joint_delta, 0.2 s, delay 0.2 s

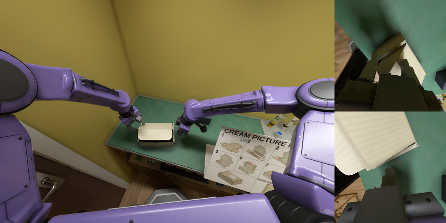R joints 118 38 48 117 -60 -57 14, 434 -104 952, 3 21 -98, 92 -38 -5, 0. L joints 141 0 12 105 18 -42 52, 483 128 973, -3 -21 -98, 61 -78 15, 57. Torso joints 805. Base. Head -5 50. Camera 127 -7 1516, 64 -6 -77, -9 -100 0

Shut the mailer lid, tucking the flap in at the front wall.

R531515521499559452450503 L500498499500499499501499
